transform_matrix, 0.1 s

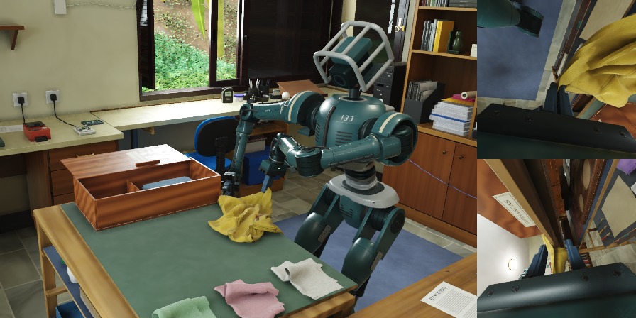R 337 -366 -17, 72 69 0, 0 0 -100, 36. L 248 -210 40, 24 -16 -96, 97 9 23, 3. Base. Camera 1385 1148 764, -56 -76 -32, -81 58 3
right matrix: 0.691 0.003 0.723 0.337 -0.723 -0.005 0.691 -0.366 0.006 -1.000 -0.001 -0.017; gripper: 0.036
left matrix: -0.049 0.969 0.242 0.248 0.982 0.091 -0.164 -0.210 -0.181 0.229 -0.956 0.040; gripper: 0.003
base: 0.000 0.000 0.000

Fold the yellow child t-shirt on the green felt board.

right matrix: 0.638 0.003 0.770 0.340 -0.770 0.000 0.638 -0.355 0.002 -1.000 0.002 -0.010
left matrix: -0.049 0.972 0.232 0.245 0.982 0.089 -0.165 -0.210 -0.180 0.220 -0.959 0.041; gripper: 0.000
